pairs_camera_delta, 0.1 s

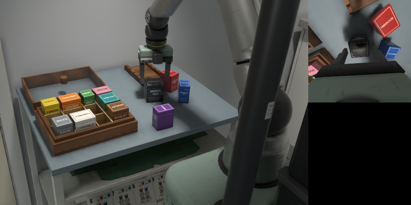R 1 -82 1221, -4 87 50, 98 -6 19, 76. Base. Camera 620, 4 -86 -50

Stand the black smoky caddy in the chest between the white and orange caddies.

position x=-1 y=+10 z=+5 rotation rx=+0.0 ry=-0.4 rz=-0.3 | base forward=+0 left=+0 turn_left=+0.0
